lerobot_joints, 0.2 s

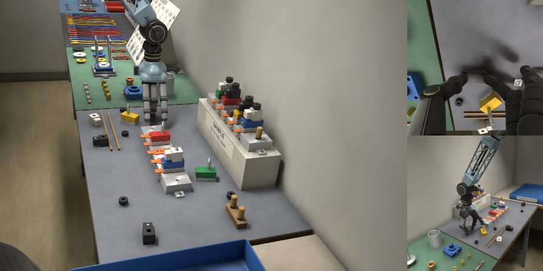R joints -3 48 -12 99 16 35 98, 748 -70 45, 0 0 -100, -45 -90 0, 34, tips 0 -28 176, 30 103 172, 0 29 179, -30 107 171. Torso joints 530. Camera -73 -1199 681, 62 63 -47, 74 -66 9
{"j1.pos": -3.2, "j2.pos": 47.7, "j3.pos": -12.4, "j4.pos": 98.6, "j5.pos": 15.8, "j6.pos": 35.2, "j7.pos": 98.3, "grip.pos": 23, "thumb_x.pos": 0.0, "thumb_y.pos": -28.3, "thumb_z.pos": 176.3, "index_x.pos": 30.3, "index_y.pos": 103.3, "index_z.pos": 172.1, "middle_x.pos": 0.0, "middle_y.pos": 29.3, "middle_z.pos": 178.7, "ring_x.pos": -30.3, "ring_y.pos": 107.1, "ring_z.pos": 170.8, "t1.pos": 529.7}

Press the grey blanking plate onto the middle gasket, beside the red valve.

{"j1.pos": -1.0, "j2.pos": 45.2, "j3.pos": -11.3, "j4.pos": 99.9, "j5.pos": 13.5, "j6.pos": 36.0, "j7.pos": 92.4, "grip.pos": 13, "thumb_x.pos": 0.0, "thumb_y.pos": 1.6, "thumb_z.pos": 163.4, "index_x.pos": 30.3, "index_y.pos": 96.3, "index_z.pos": 176.1, "middle_x.pos": 0.0, "middle_y.pos": -14.7, "middle_z.pos": 157.7, "ring_x.pos": -30.3, "ring_y.pos": 105.7, "ring_z.pos": 171.1, "t1.pos": 529.9}
